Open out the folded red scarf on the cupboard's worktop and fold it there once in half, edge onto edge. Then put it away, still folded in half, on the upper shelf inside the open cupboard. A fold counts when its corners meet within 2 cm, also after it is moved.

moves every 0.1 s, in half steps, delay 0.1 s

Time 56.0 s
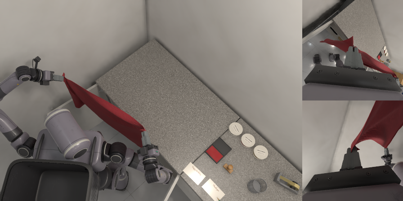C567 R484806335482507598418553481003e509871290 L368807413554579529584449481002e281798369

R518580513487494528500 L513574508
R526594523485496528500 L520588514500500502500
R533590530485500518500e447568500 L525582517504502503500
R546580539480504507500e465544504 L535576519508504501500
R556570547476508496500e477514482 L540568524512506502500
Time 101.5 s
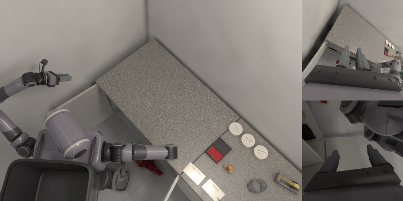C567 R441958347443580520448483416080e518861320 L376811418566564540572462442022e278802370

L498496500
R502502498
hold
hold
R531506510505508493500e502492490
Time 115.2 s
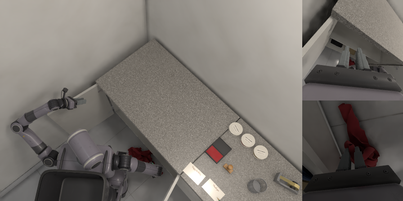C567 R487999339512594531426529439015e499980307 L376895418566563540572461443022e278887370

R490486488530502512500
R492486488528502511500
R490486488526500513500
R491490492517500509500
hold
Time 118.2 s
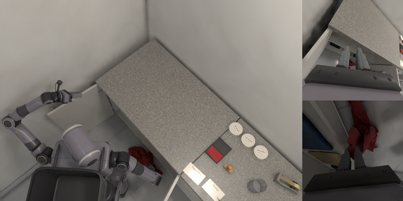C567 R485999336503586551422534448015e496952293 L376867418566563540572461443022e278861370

R500456500e500456500 L500456500e500456500
R500458500e500458502 L500458500e500456500
R500456500e500458500 L500458500e500456500
R500458500e500458500 L500460500e500458500
R498456500e502456500 L500456500e500458500
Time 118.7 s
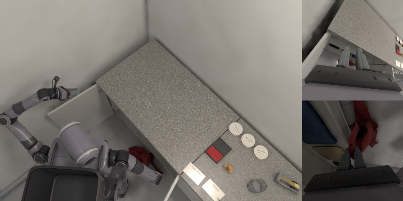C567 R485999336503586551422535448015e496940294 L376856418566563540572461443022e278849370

R500458500e500458500 L500456500e500458500
R500460500e498460500 L500460500e500458500
R500460500e498460500 L500462500e500460500
R500456500e502456500 L500456500e500458500
R500456500e502456500 L500456500e500458500
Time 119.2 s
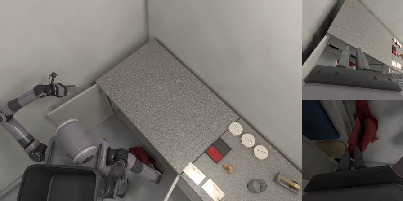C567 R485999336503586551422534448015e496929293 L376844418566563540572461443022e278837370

R500460500e500460500 L500460500e500458500
R500462500e498462500 L500462500e500460500
R500456500e502458500 L500458500e500458500
R500456500e500458500 L500458500e500458500
R500458500e500458500 L500458500e500458500
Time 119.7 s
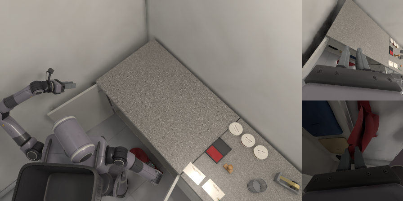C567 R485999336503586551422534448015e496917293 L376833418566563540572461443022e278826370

R500458500e500458500 L500458500e500458500
R500456500e502456500 L500456500e500458500
R500460500e500460502 L500460500e500458500
R500458500e500458500 L500458500e500458500
R500458500e500458500 L498458500e500458500
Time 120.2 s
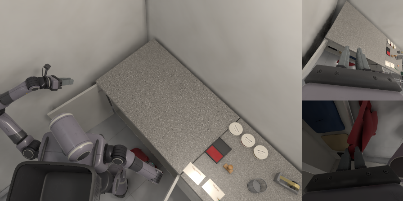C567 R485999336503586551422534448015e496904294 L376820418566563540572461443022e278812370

R500456500e500456500 L500458500e500458500
R498458500e500458500 L500460500e500458500
R498458500e500458500 L500460500e500458500
R500458500e500460500 L500458500e500460500
R500458500e500458500 L500458500e500458500
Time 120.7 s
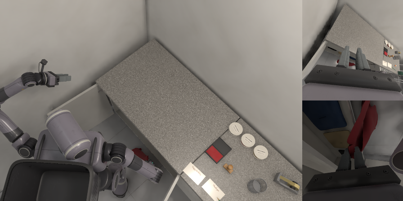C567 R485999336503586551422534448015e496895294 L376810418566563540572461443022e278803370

R500458500e500458500 L500458500e500458500
R500460500e498460500 L500460500e500458500
R500464500e496464501 L500466500e498460500
R500472500e493470505 L500472500e496464501
R500478500e495478503 L500480500e498474502
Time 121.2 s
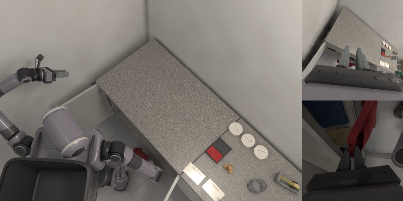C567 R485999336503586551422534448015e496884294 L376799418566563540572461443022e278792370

R500484500e500486500 L500486500e500484500
Le500494500
hold
hold
hold
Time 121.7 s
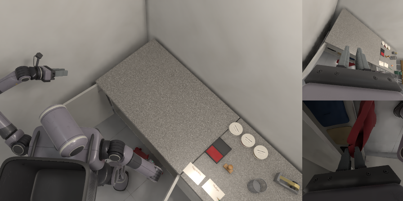C567 R485998336503586551422534448015e495880294 L376796418566563540572461443022e278788370

hold
L500498500
hold
hold
hold
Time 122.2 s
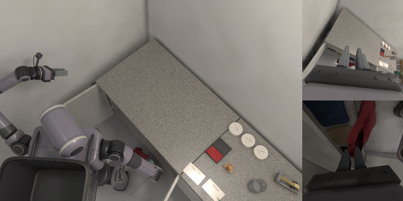C567 R485998336503586551422534448015e495880294 L376796418566563540572461443022e278788370

hold
hold
hold
hold
hold
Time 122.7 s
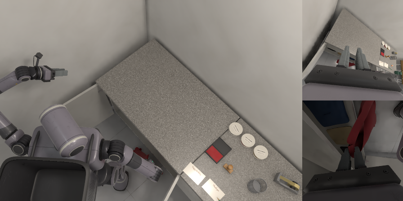C567 R485998336503586551422534448015e495880294 L376796418566563540572461443022e278788370

hold
hold
hold
hold
hold
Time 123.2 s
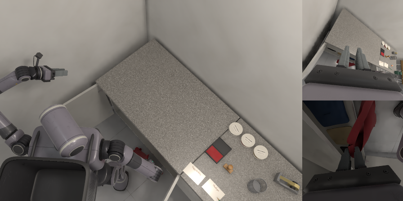C567 R485998336503586551422534448015e495880294 L376796418566563540572461443022e278788370

hold
hold
hold
hold
hold
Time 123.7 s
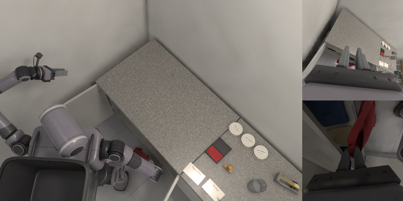C567 R485998336503586551422534448015e495880294 L376796418566563540572461443022e278788370

R478462508499492508500
R456424518495486517500 L498502500
R445410522492484521500 L498506500502502500500
R441412524492482523500 L498510500502504500500
R439414523492482523500 L498512498502504498500
